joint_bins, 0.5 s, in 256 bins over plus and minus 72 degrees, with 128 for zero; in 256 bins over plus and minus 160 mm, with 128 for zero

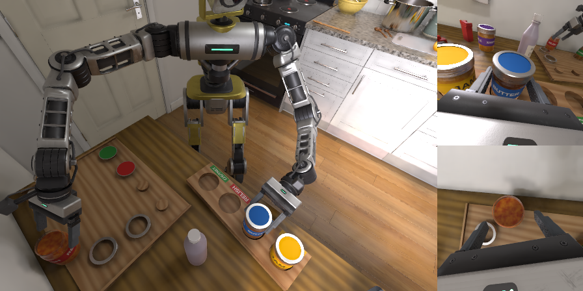R joints 93 52 -109 64 -103 53 46, 622 -459 101, 45 -22 -87, -44 -90 0, 98. L joints 35 26 -35 76 -85 36 -59, 609 75 83, 57 -78 -26, -80 -59 1, 69. Torso joints 342. Base. Camera 828 -77 674, -65 8 -76, 7 100 4

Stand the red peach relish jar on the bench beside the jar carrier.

117 117 131 105 135 120 117 227 127 126 129 124 131 128 122 141 128 128 128 128
